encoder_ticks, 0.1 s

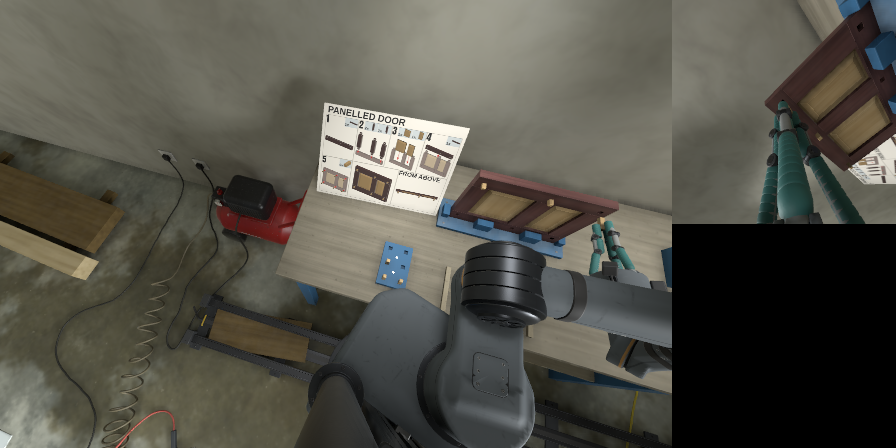R joints -20 90 75 98 -60 -98 126, 600 -184 1053, 94 31 -15, -14 -4 -99, 12. Torso joints 908. Base. Camera -11 203 1719, 33 23 -91, 57 -82 0
1825,3077,2906,3168,1366,935,3487,12,908,0,0,2048

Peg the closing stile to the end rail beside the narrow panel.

1819,3073,2893,3172,1364,949,3487,0,908,0,0,2048
